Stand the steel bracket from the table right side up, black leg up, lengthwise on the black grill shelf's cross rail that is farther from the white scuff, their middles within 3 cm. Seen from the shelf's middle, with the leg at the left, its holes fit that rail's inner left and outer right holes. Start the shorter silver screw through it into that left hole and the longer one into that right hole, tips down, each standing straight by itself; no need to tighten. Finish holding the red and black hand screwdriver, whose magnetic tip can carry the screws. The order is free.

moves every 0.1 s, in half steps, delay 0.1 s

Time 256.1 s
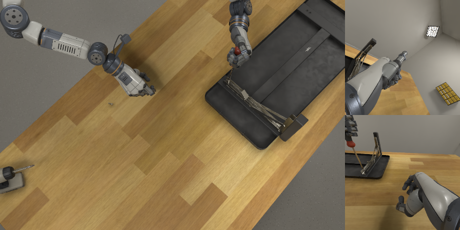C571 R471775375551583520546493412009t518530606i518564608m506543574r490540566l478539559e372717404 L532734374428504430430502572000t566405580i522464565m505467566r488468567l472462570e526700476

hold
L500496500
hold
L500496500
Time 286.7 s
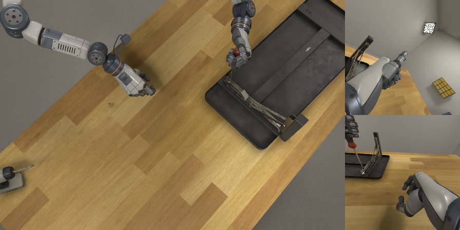C571 R471775375551583520546493412009t518530606i518564608m506543574r490540566l478539559e372717404 L531735374422504437437503578000t566405580i522464565m505467566r488468566l472462570e526701473

L493500507500520500500
L495500507498520500500
L495500507498522500500
L495500507498522500500
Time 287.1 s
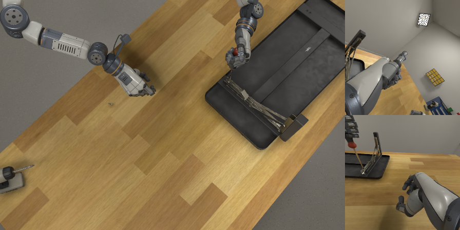C571 R471775375551583520546493412009t518530606i518564608m506543574r490540566l478539559e372717404 L529735377412504452452503588000t566405580i522464565m505467566r488468566l472462570e526708470

L495500507500520500500
L495500507500520500500
hold
hold
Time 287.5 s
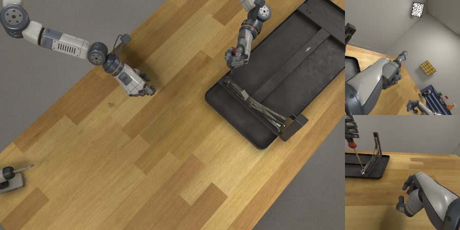C571 R471775375551583520546493412009t518530606i518564608m506543574r490540566l478539559e372717404 L528735378407504464464503593000t566405580i522464565m505467566r488468566l472462570e525712467

hold
hold
L502500500
L502498502
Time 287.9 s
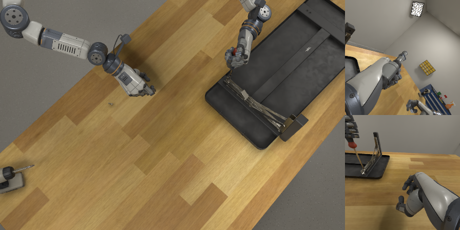C571 R471775375551583520546493412009t518530606i518564608m506543574r490540566l478539559e372717404 L528735378407504464464503593000t566405580i522464565m505467566r488468566l472462570e525713467

hold
hold
L502496500
hold
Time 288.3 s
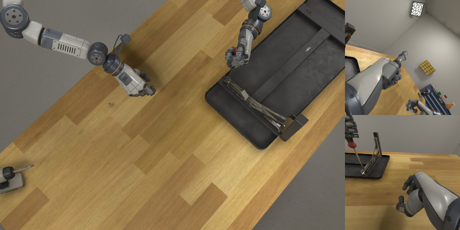C571 R471775375551583520546493412009t518530606i518564608m506543574r490540566l478539559e372717404 L528735379407504464464503593000t566405580i522464565m505467566r488468566l472462570e525713467

hold
L500498500
hold
hold
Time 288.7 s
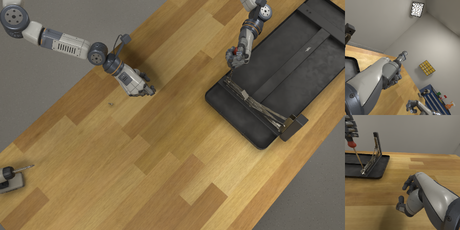C571 R471775375551583520546493412009t518530606i518564608m506543574r490540566l478539559e372717404 L528735379407504464464503593000t566405580i522464565m505467566r488468566l472462570e525713467

hold
L500502500
hold
L502502498500492500500
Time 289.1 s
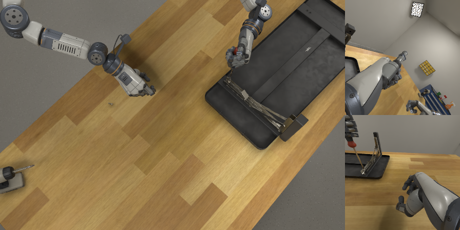C571 R471775375551583520546493412009t518530606i518564608m506543574r490540566l478539559e372717404 L528735379407504464464503593000t566405580i522464565m505467566r488468566l472462570e525713467

L503502493500482500500
L503500493500478500500
L503500493500478500500
L505500493502478500500
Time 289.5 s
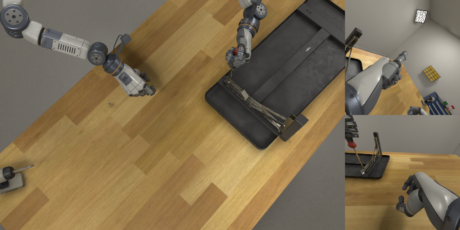C571 R471775375551583520546493412009t518530606i518564608m506543574r490540566l478539559e372717404 L529735377412504452452503588000t566405580i522464565m505467566r488468566l472462570e526708470

L505500493502480500500
L505500493500480500500
L505500493500478500500
L507500493500478500500
